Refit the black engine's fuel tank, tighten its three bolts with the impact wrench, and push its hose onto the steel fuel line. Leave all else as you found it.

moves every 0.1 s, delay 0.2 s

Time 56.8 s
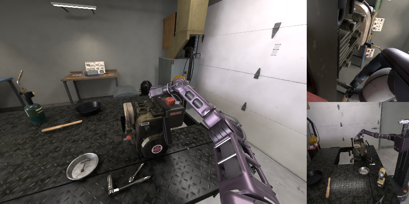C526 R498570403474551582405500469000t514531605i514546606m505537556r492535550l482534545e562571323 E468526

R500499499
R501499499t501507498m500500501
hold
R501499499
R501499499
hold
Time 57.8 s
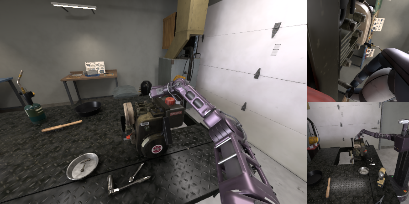C526 R499570403474551582405500469000t514531605i514547606m505537557r492535550l482534545e562571323 E468526

hold
hold
R500500499
R500501498
hold
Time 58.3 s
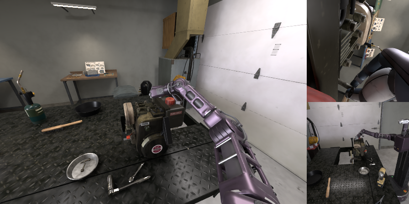C526 R499570403474551582405500469000t514531605i514547606m505537557r492535550l482534545e562571323 E468526

R499501498
R499501498
R499502498
R500502498
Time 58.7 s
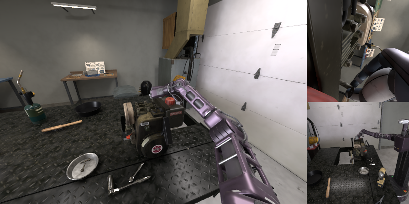C526 R499570403474551582405500469000t514531605i514547606m505537557r492535550l482534545e562571322 E468526

Ri501493498m500500499r500500499
Rt501508497i501492497
Rt501510497i501491497m500500498r500501498l501500499
R499501499500500500500t502511496i502490496m500500498
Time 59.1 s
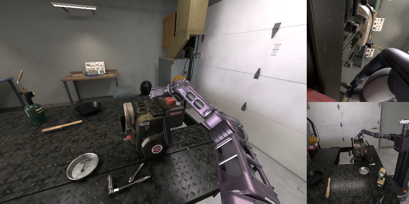C526 R499571402474551582405500469000t514531605i514547606m505537556r492535550l482534545e563571322 E468526

Rt502512496i502489496m500500498r500501498l500501498
Rt502513495i502487495m500501498
R500499499t503518493i503482492
R500495498t503521491i503479490
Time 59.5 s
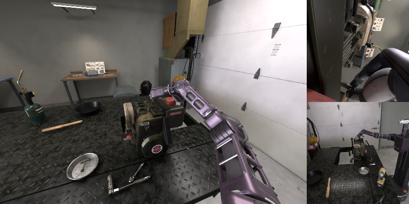C526 R499571402474551582405500469000t514531605i514546606m505537554r492536548l482535544e563571322 E468526

R503493493i504479490
R507494483t502515494i503485494
R512496475t500509497i501490496m500500499r500501499
R514498471t501509497
